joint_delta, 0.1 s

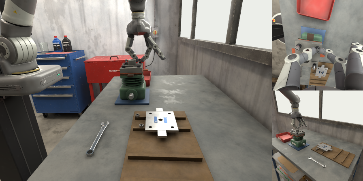R joints 17 24 33 96 -35 75 -3, 598 87 191, 0 0 -100, 100 4 0, 8, tips 0 -17 175, 30 112 168, 0 14 177, -30 111 168. Torso joints 741. Camera 608 -696 308, -4 94 -35, 100 3 -5

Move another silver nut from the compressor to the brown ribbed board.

R509502512498493505428492t500510496i500497502m500486493r500497502
